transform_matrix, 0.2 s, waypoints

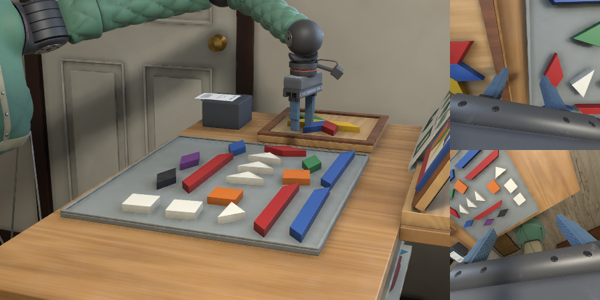R 774 -78 448, 0 0 -100, 0 -100 0, 110. L 768 491 75, 0 1 -100, 6 -100 -1, 58. Camera 1658 -901 508, -60 74 -29, 77 63 0
right matrix: 1.000 0.000 -0.002 0.774 0.000 -1.000 -0.002 -0.078 -0.002 0.002 -1.000 0.448; gripper: 0.110
left matrix: 0.998 0.055 0.004 0.768 0.055 -0.998 0.008 0.491 0.005 -0.007 -1.000 0.075; gripper: 0.058

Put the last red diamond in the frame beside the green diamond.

right matrix: 1.000 0.000 -0.001 0.774 0.000 -1.000 -0.001 -0.079 -0.001 0.001 -1.000 0.448
left matrix: 1.000 -0.014 0.004 0.764 -0.014 -1.000 -0.003 0.448 0.004 0.003 -1.000 0.071
